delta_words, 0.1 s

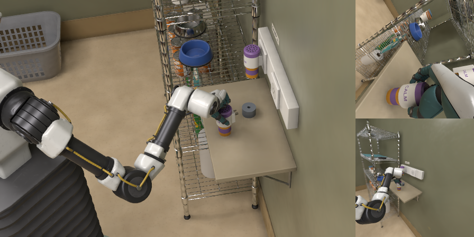R 23 1379 1384, 41 91 10, -10 -7 99, 44, tips 5 14 123, 25 72 125, 6 75 125, -10 43 56, -22 42 51. Base. Camera 1457, -6 70 71, 100 9 0

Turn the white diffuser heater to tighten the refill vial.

R left 1 down 17 near 1 cw 4 tipleft 1 close 15t512546485i497480493m499476491r500499500l500500500 B500500500
